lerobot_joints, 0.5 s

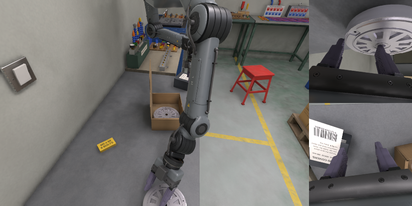R joints -2 -5 -123 87 25 -93 114, -151 124 125, 0 -1 -100, 28 96 -1, 60. L joints -4 73 -74 59 22 -5 114, 229 753 65, 51 35 -79, -51 86 5, 66. Torso joints 624. Base. Camera 291 1001 671, -18 -76 -62, -97 23 0
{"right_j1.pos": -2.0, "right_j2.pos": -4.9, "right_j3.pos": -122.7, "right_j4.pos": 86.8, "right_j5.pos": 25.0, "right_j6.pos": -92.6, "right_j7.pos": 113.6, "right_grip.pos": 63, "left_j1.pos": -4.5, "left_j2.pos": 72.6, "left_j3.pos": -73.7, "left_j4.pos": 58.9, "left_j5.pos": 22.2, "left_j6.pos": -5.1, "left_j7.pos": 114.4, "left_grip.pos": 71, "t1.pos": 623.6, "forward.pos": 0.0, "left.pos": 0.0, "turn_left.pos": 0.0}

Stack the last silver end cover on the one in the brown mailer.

{"right_j1.pos": -2.0, "right_j2.pos": -4.9, "right_j3.pos": -122.6, "right_j4.pos": 86.8, "right_j5.pos": 25.0, "right_j6.pos": -92.6, "right_j7.pos": 113.6, "right_grip.pos": 63, "left_j1.pos": -4.6, "left_j2.pos": 72.3, "left_j3.pos": -73.6, "left_j4.pos": 58.3, "left_j5.pos": 22.5, "left_j6.pos": -5.2, "left_j7.pos": 114.2, "left_grip.pos": 54, "t1.pos": 623.7, "forward.pos": -0.1, "left.pos": 0.0, "turn_left.pos": 0.0}
